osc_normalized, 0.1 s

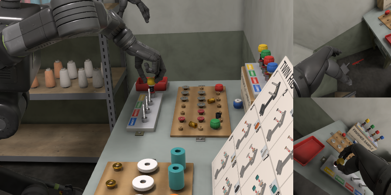R 483 -141 80, 3 0 -100, 99 -10 3, 19, tips 15 30 124, 24 64 125, 6 65 125, -10 40 63, -21 39 56. L 468 252 196, 0 0 -100, -100 0 0, 96, tips 15 12 123, 21 -106 124, 4 -106 125, -13 -107 122, -28 -104 102. Base. Camera 362 -1309 508, 8 92 -39, 99 -12 -7

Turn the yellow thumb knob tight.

[-0.004, 0.006, 0.000, -0.004, 0.003, -0.337, 0.91, 0.000, 0.000, 0.000, 0.000, 0.000, 0.000, 0.000, 0.000, 0.000, 0.000, 0.000, 0.000, 0.000, 0.000, 0.000, 0.001, 0.003, -0.001, 0.000, 0.000, 0.000, -1.00, 0.000, 0.000, 0.000, 0.000, 0.000, 0.000, 0.000, 0.000, 0.000, 0.000, 0.000, 0.000, 0.000, 0.000, 0.000, 0.000, 0.000, 0.000]
